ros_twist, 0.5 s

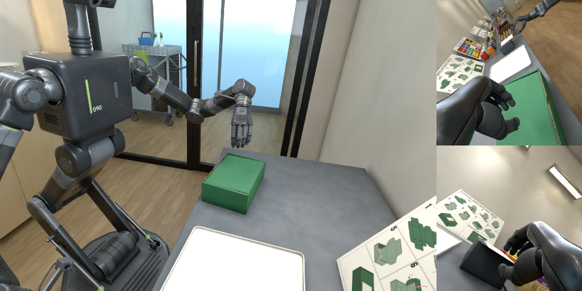R 528 -461 81, 86 14 -50, 49 8 87, 24, tips 15 27 124, 21 66 126, 4 67 126, -13 67 122, -27 69 109. L 499 188 168, 5 -16 -99, -28 94 -17, 20, tips 15 -29 124, 21 -64 126, 4 -64 125, -13 -65 122, -27 -67 109. Base. Camera 745 -619 557, -33 84 -43, 92 39 5

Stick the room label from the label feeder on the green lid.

right_twist: {linear: {x: 0.066, y: 0.010, z: -0.008}, angular: {x: 0.00, y: 0.00, z: 0.00}}
right_gripper: {position: 0.024}
right_thumb: {thumb_x: 0.000, thumb_y: 0.000, thumb_z: 0.000}
right_index: {index_x: 0.000, index_y: 0.000, index_z: 0.000}
right_middle: {middle_x: 0.000, middle_y: 0.000, middle_z: 0.000}
right_ring: {ring_x: 0.000, ring_y: 0.000, ring_z: 0.000}
right_little: {little_x: 0.000, little_y: 0.000, little_z: 0.000}
left_twist: {linear: {x: 0.000, y: 0.000, z: 0.000}, angular: {x: 0.00, y: 0.00, z: 0.00}}
left_gripper: {position: 0.020}
left_thumb: {thumb_x: 0.000, thumb_y: 0.000, thumb_z: 0.000}
left_index: {index_x: 0.000, index_y: 0.000, index_z: 0.000}
left_middle: {middle_x: 0.000, middle_y: 0.000, middle_z: 0.000}
left_ring: {ring_x: 0.000, ring_y: 0.000, ring_z: 0.000}
left_little: {little_x: 0.000, little_y: 0.000, little_z: 0.000}
cmd_vel: {linear: {x: 0.000, y: 0.000}, angular: {z: 0.000}}
